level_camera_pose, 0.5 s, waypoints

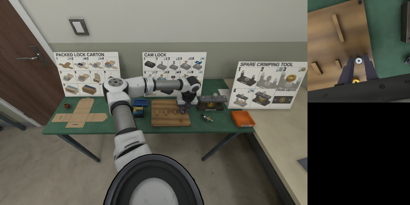R 190 609 440, -1 100 -1, 100 1 1, 24. Base. Head 0 50. Camera 636, 0 77 64, 100 0 0
R547652360499600499600501501024 B500500500 E500500

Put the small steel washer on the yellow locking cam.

R547652360499600500600501501000
